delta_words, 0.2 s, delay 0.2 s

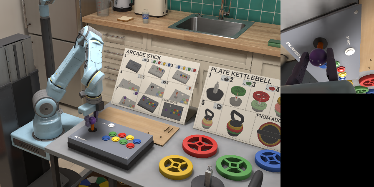R -191 811 1394, 0 100 1, 60 0 80, 41. Camera 912, 0 44 90, 100 -1 0

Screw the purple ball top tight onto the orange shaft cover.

R left 17 away 3 ccw 55
